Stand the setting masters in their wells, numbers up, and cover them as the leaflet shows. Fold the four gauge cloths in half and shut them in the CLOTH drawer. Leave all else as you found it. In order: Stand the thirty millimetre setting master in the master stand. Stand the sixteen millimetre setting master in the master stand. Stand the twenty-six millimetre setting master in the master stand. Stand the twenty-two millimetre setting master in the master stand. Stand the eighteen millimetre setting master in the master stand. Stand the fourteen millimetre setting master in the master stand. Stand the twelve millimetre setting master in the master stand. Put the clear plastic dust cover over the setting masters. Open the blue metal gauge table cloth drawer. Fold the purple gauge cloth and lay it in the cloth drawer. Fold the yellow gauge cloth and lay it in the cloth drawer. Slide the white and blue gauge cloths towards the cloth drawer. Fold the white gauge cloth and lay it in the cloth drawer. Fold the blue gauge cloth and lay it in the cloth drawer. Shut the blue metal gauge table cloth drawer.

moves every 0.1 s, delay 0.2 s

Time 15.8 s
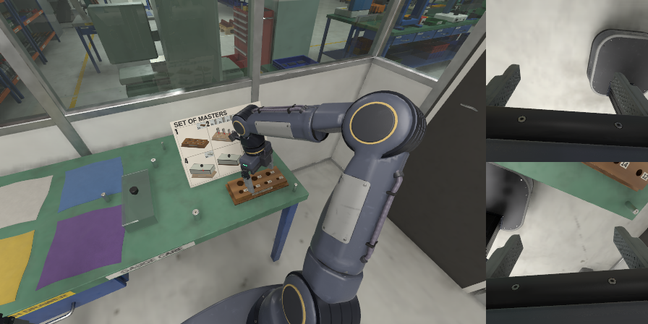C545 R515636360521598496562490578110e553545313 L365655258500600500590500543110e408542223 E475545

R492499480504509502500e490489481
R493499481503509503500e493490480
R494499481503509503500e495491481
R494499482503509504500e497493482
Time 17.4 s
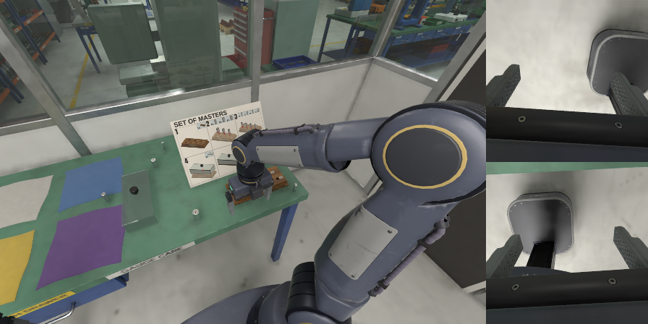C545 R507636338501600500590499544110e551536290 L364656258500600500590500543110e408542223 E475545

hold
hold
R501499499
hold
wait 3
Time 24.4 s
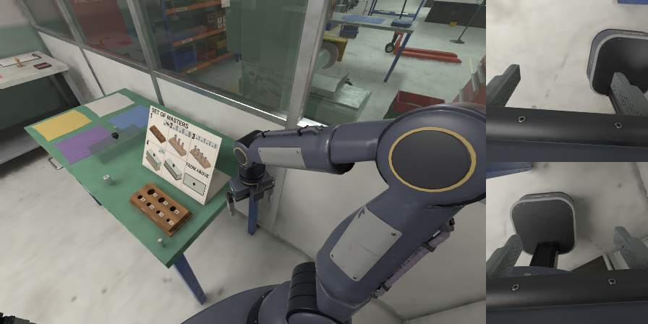C545 R507636337500600500590500543110e553536290 L365656259500600500590500543110e409542224 E475545

B526440501
B526439500
B527437500
B526438501
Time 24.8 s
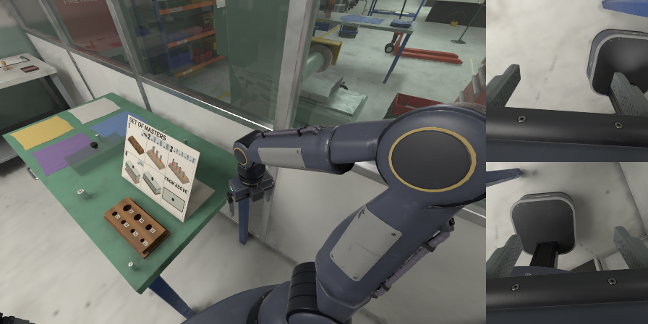C545 R507636337500600500590500543110e552536289 L365656258500600500590500543110e409542224 E475545

B524442501
B521448500
B520454500
B516462501
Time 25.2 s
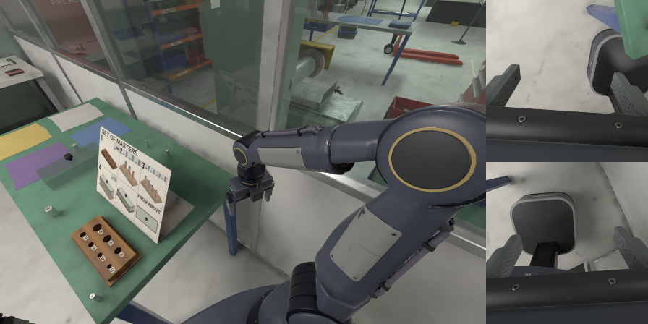C545 R507636337500600500590500543110e550536287 L364655258500600500590500543110e406542221 E475545

B513470501
L500500498 B509479500
B505489500
hold
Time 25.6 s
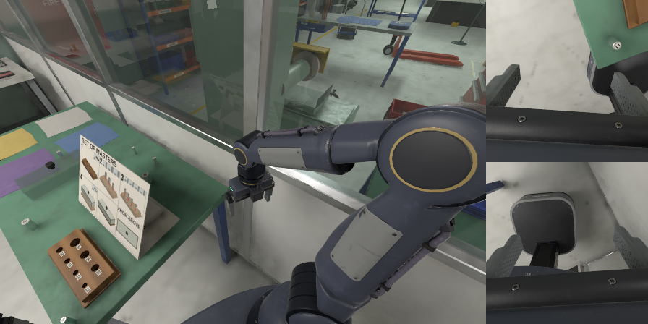C545 R507636337500600500590500543110e552536288 L364655258500600500590500543110e408542223 E475545

hold
hold
hold
hold
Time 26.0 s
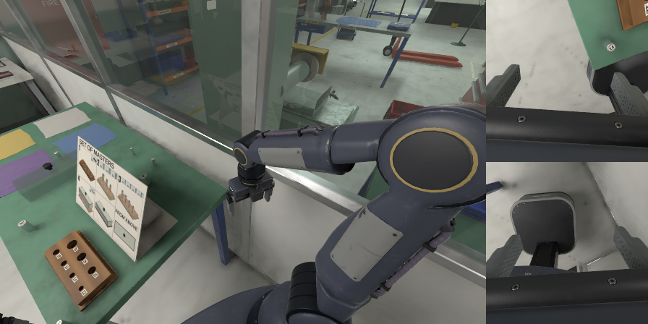C545 R507636337500600500590500543110e552536289 L365656258500600500590500543110e409542223 E475545

hold
hold
B502499503
B508498513
B516495527
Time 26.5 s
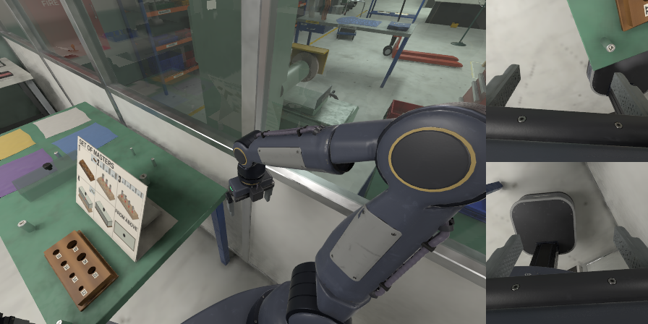C545 R507636337500600500590500543110e552536289 L365655258500600500590500543110e408542223 E475545

B525493541
B533491553
B538490562
B543489569
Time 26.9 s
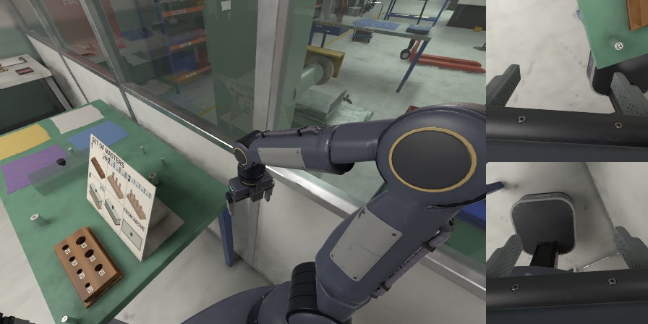C545 R507636337500600500590500543110e552536289 L364655258500600500590500543110e408542224 E475545

B545489573
B546489575
B544490571
B539490564
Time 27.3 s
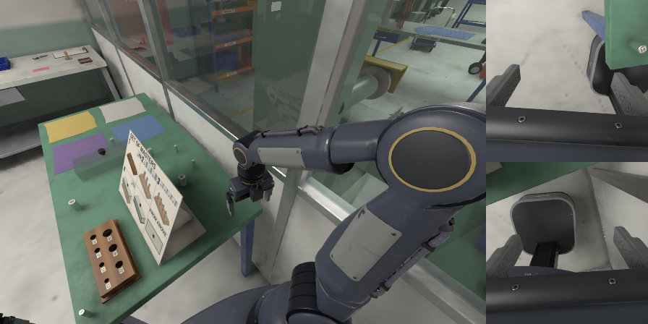C545 R507636337500600500590500543110e552536289 L364655258500600500590500543110e408542223 E475545

B534491557
B529492547
B521494534
B512496520
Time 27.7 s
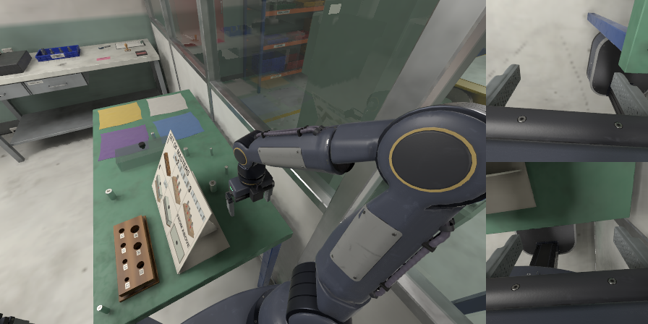C545 R507636337500600500590500543110e552536289 L365655258500600500590500543110e409542223 E475545

hold
hold
hold
hold
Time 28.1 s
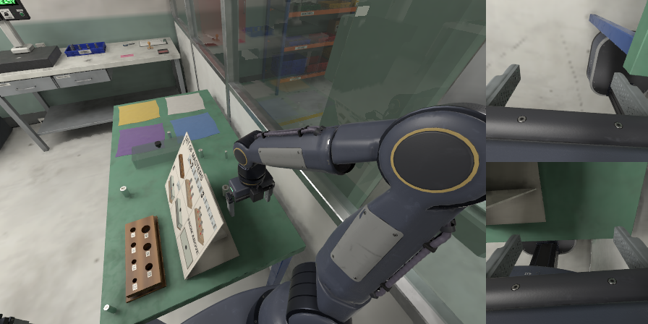C545 R507636337500600500590500543110e553536289 L365655258500600500590500543110e409542223 E475545

E501500
E514504
E542512
E573522
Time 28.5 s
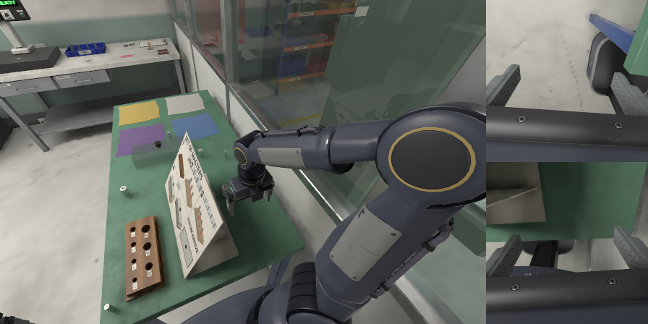C546 R508636337500600500591500542110e553536288 L365655260500600500591500542110e408542224 E476545

L501499499 E596529
E598530
E579524
hold
